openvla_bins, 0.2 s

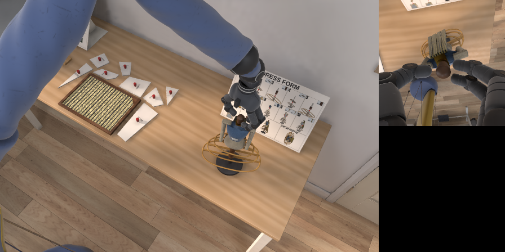R 182 -26 1135, 1 53 85, 72 58 -37, 37, tips 0 -30 158, 15 29 160, -15 29 160. Base. Camera 2087, 0 -53 -85

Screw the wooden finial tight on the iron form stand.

128 129 127 128 84 56 61 128 128 128 128 128 128 128 128 128 128 128 128
